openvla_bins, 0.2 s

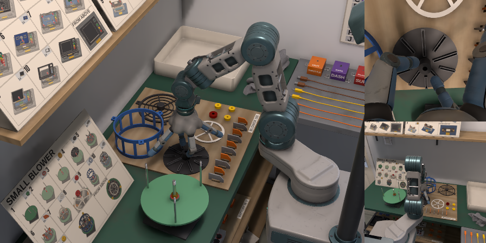R 13 87 1929, 2 76 64, 36 60 -72, 38, tips 0 -28 158, 124 0 138, 0 28 158, -124 0 138. Base. Camera 2218, -2 -77 -64

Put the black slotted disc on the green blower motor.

128 135 133 128 128 128 60 128 128 128 128 128 128 128 128 128 128 128 128 128 128 128
